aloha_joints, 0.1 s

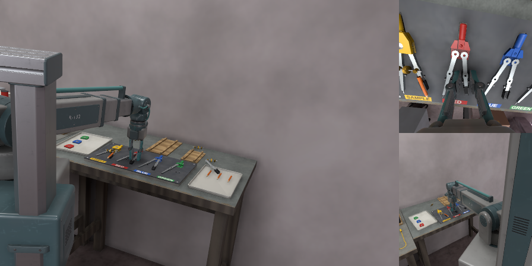R joints 31 84 69 69 0 -85 -16, 561 -303 30, 0 1 -100, -26 -97 -1, 19. Torso joints 606. Base. Camera -797 -334 607, 94 -16 -31, -12 -98 13
[0.536, 1.472, 0.069, 0.069, 0.005, -1.475, -0.276, 0.19, 0.606, 0.000, 0.000, 0.000]

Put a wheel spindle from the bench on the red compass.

[0.536, 1.479, 0.069, 0.069, 0.005, -1.482, -0.276, 0.26, 0.606, 0.000, 0.000, 0.000]
